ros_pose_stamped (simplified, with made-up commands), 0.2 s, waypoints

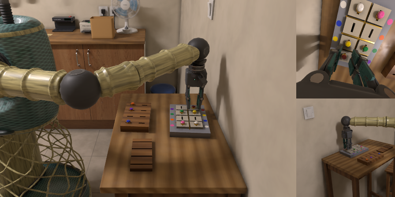R 844 118 63, 0 0 -100, -96 -28 0, 30. Camera 1008 -863 571, -32 84 -45, 94 35 0
pose: {position: {x: 0.8437, y: 0.1175, z: 0.0633}, orientation: {x: -0.801, y: 0.599, z: 0.001, w: 0.002}}
gripper: {position: 0.0305}

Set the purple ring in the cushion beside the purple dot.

pose: {position: {x: 0.8194, y: 0.1075, z: 0.0788}, orientation: {x: -0.824, y: 0.566, z: 0.001, w: 0.002}}
